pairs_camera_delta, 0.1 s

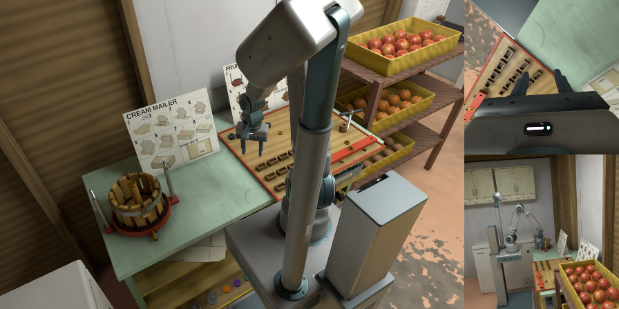R 75 -11 1241, 4 74 67, -97 -12 19, 52. Base. Camera 1005, -5 -74 -67

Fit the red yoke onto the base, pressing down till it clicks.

position x=+62 y=-4 z=+24 rotation rx=+0.0 ry=+5.3 rz=+3.9 | base forward=+0 left=+0 turn_left=+0.0
